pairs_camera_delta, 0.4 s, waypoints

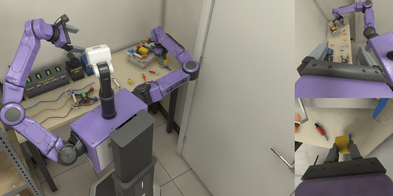R 101 -238 1880, 17 71 68, 45 -67 59, 35. L -307 -257 1289, 58 4 81, 34 89 -29, 94. Base. Camera 1318, 2 -66 -75

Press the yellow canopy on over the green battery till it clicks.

R: position x=-124 y=+78 z=-89 rotation rx=-0.4 ry=+7.7 rz=+9.4 grip=-35 | L: position x=+0 y=+0 z=+0 | base forward=+0 left=+0 turn_left=+0.0
